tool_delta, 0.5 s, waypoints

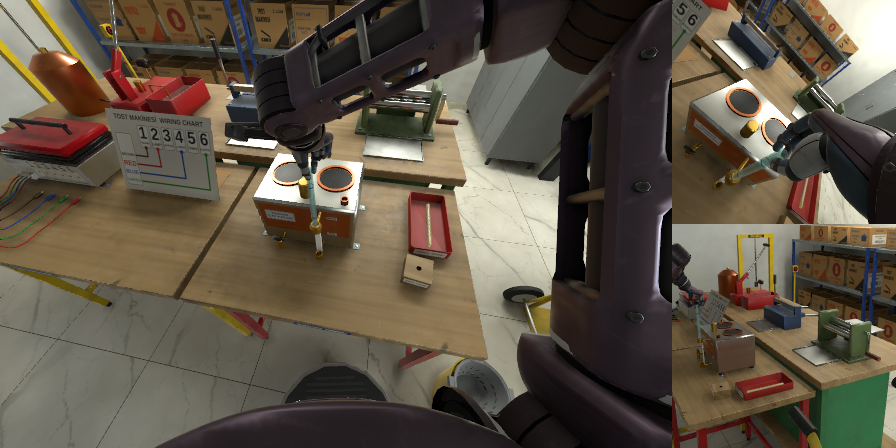R -54 284 353, 0 100 1, 13 -1 99, 6, tips 12 29 104, 20 48 105, 5 48 105, -8 36 47, -18 35 43. Base. Camera 652, 0 79 61, 100 0 0

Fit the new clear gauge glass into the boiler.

R499500593500500500494t501510497i499495498m500495498r500499500l500500500 B500500500
